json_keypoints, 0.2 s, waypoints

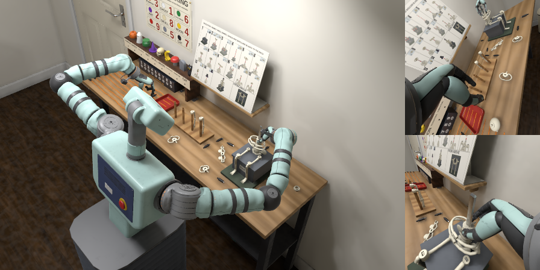R 625 -105 191, -26 53 -81, 89 46 2, 11, tips 13 23 104, 13 55 105, 5 38 54. L 404 425 250, 0 -1 -100, -82 57 0, 14, tips 13 -21 105, 13 -58 106, 6 -37 62. Base. Camera -436 -876 1409, 50 54 -68, 74 -67 1
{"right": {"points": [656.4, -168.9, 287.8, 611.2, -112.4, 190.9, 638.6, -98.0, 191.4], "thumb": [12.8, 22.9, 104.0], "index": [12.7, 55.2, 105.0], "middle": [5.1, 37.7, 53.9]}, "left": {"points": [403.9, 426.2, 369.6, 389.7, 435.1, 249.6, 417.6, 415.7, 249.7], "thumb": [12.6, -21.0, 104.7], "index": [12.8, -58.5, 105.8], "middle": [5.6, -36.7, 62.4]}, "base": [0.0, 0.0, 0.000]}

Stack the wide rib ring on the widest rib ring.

{"right": {"points": [656.2, -168.2, 286.0, 610.4, -112.0, 189.0, 639.0, -97.1, 189.6], "thumb": [13.0, 21.8, 104.0], "index": [12.9, 56.4, 105.0], "middle": [5.1, 37.8, 53.9]}, "left": {"points": [403.8, 426.0, 369.6, 389.7, 435.1, 249.6, 417.4, 415.8, 249.7], "thumb": [12.8, -21.2, 104.7], "index": [12.8, -58.4, 105.7], "middle": [5.6, -36.8, 62.5]}, "base": [0.0, -0.1, 0.000]}
